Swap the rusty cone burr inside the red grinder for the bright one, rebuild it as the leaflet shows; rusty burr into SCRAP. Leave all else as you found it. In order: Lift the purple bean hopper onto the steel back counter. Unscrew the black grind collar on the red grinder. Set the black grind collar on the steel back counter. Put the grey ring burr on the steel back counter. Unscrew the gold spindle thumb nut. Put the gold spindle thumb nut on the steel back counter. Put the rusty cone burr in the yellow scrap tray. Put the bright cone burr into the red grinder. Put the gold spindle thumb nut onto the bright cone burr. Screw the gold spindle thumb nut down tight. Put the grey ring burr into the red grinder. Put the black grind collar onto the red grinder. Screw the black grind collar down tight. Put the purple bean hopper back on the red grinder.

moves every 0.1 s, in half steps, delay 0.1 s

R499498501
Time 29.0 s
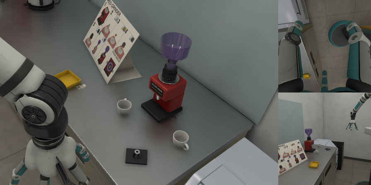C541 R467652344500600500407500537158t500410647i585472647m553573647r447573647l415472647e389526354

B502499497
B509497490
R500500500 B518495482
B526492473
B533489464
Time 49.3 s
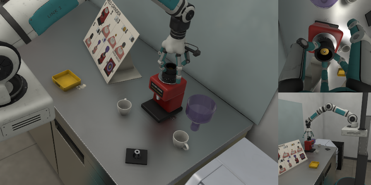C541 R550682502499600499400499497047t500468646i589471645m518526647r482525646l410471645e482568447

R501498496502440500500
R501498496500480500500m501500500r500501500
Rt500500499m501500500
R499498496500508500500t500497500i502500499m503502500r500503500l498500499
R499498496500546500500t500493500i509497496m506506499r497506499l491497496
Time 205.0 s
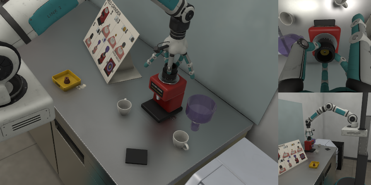C541 R550682502500600500537500593047t500469646i599468640m520526646r482527646l405469642e482568447

R501496496500602500500i499500500l504501502
R503496497500602500500
R503496497500600500500
R501496496500600500500
R501496496500602500500
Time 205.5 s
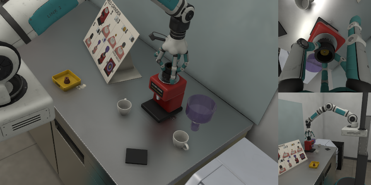C541 R550682502500600500598500521047t500469646i595469643m519526646r481526646l411471645e482568447

R501496496500602500500
R501496496500602498500
R501496494500602498500
R501496494500600500500
R501496494500600500500
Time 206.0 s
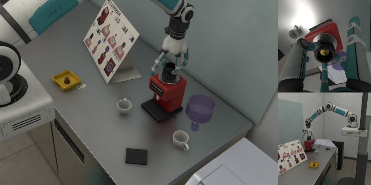C541 R550682503500600500572500430047t500469646i594469644m519526646r481526646l411471645e482567447

R501496494500602500500
R499496494500602500500
R499496494500602500500t500524487i505499497m486484490r513481490
R499496494500602500500t500511495i502499499m494492496r506491496
R499496496500600500500t500499500i499500500m500500501r500500501
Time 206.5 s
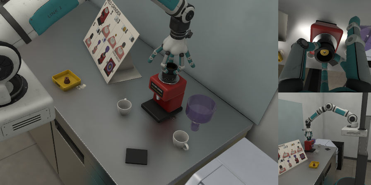C541 R551682502500600500482500402047t500469646i594469644m519526646r481526646l411471645e482568447

R499496496500574500500i499500501m501500500r500501500
R499496496500532500500m500501500r500501500
Rt500500499i498501502m500501499r500501499
R501498496500500500500t500498500i502499499m501502500r499501500l496499498
R500498498500474500500t500494500i507498496m503505500r496505500l491497495
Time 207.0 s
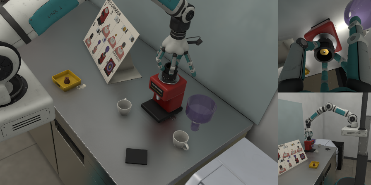C541 R551682502500600500435500424052t500466646i594469644m520527646r480528647l411471645e482568447

R498498498500430500500t500494500i511497493r497504500l485495491
R498498498500404500500i514496490l485495490
R499498496500400500500i509497493l486496490
R499498496500400500500i506498495m501501500l490497492
R498498498502398500500i506498494
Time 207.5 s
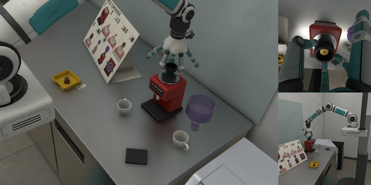C541 R551682502500600499483499401063t500460646i605466636m523531646r477532646l396466636e482568447

R498498498502398500500l497499497
R501498496500400500500
R501498496500400500500
R498498498500398500500
R498498498500398500500
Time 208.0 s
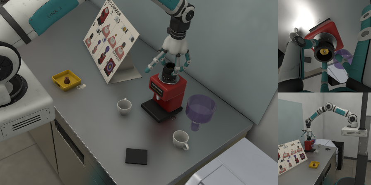C541 R551682502500600500579500438064t500460646i612464630m523532646r477532646l388463630e482568447

R498498498500400500500i501500500
R499498496502400500500
R501498496502398500500
R500498498500398500500
R498498498500400500500
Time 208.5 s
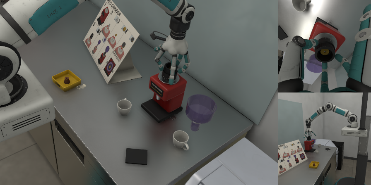C541 R551682502500600500595500531064t500460646i613463629m523532646r477532646l388463629e482567446

R498498498500400500500
R499498496500400500500
R498498498500398500500
R500498498500398500500
R500498498500400498500
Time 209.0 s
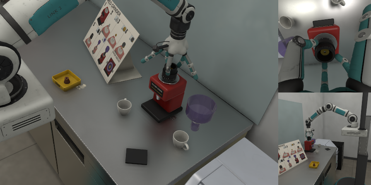C541 R551682502499600500537500593064t500460646i613463629m523532646r477532646l388463629e482568447

R499498496500400498500t500503500m498498500r502497500
R499496496500398500500t500504500m498497500r503496500
R498496498500398500500m498497500
R498498498500400500500t500504500m498497500r503496500
R498498498500420500500t500504500m498497500r503496500
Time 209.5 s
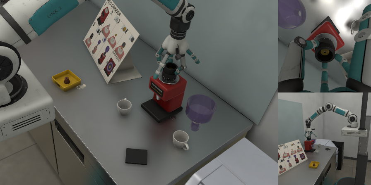C541 R551682502500600500443500582058t500463646i613463629m522530646r478530646l388463629e482568447

R498498498500460500500t500504500m498497500r503496500
Rt500504500m498497500r500501500
Rt500502499m499498499r503498498
R501498496500500500500t500513495i498501502m493491496r509490495l503501503
Rt500522489i495502505m488483491r514482490l506502505
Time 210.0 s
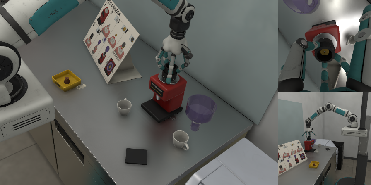C541 R551682502500600500412500547051t500467646i613463629m520528646r480527646l388463629e482568447

R499498496t500526486i493502506m486480489r516479488
R499498496502520500500i494502505l506502505
R499498496502560500500i494502505m486480489l506502505
R499498496500590500500i494502505l506502505
R499498496500600500500i494502505l506502504
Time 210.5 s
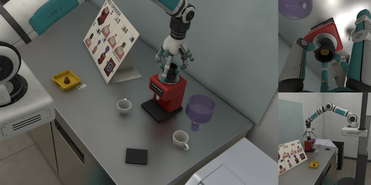C541 R551682502500600500424500565047t500470645i606466636m519527646r482526646l395466636e482568447

R499498496500602500500r514479488l506502504
R499498496500602500500l506502504
R498498498500602500500l507502504
R498498498500602500500
R500498498500600500500
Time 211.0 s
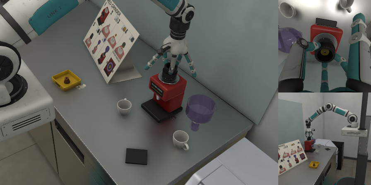C541 R551682502500600500521500598047t500469645i600468640m519527646r481526646l405469643e482568447

R500498498500600500500l503501502
R500498498500602500500l503501502
R500498498502602500500
R500498498502602500500l501500500
R500498498500602500500
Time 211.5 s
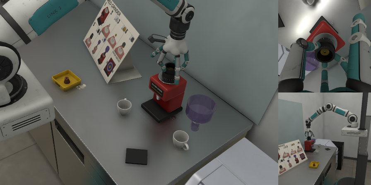C541 R551682502500600500589500546047t500469645i600468640m519526646r482525646l409470645e482568447

R500498498500600500500
R500498498500600500500r514480489l501501500
R501498496500602500500
R501498496500602500500
R501498496500602500500
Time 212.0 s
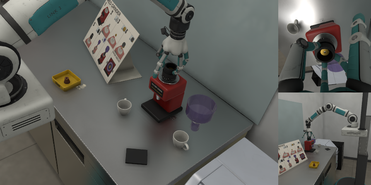C541 R550683502500600500583500444047t500469645i600468640m519526646r481525646l411471645e482568447

R501498496500602500500
R501498496500600498500
R501498496500600498500
R501498496500602500500
R501498496500602500500t500516493m491488494r509487494
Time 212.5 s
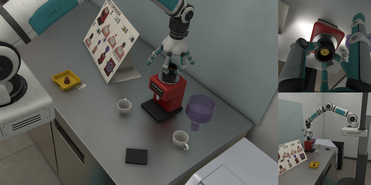C541 R550683502500600500500500400047t500469645i600468640m519526646r481525646l411471645e482568447

R501498496500602500500t500503499m498498499r502498499
R501498496500588500500t500499500m501500500r500501500
R501498496500550500500m501500500
Rt500500499m501500500
Rt500499500m501501500r500500499
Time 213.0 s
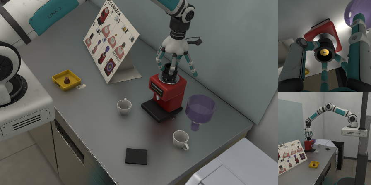C541 R551683502500600499434499425052t500467646i600468640m520528646r480527647l411471645e482568447

R499498496500486500500t500496500m502503500r498502500
R499498496500448500500t500494500i506498496m503504500r496505500l489496494
R499498496502412500500t500494500i506498495r497506500l484495491
R498498498502400500500t500497501r498504500l484495490
R498498498500400498500i509497492r500501500l487496490
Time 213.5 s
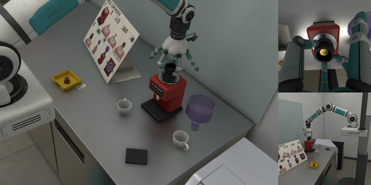C541 R551683502500600500476500403063t500461646i603467638m522532646r476532646l400467639e482568447

R500498498500398498500i510496491l491497492
R500498498500398500500l493498494
R499498496500400500500i506498495m501500500
R499498496500400500500i505499496
R498496498500398500500
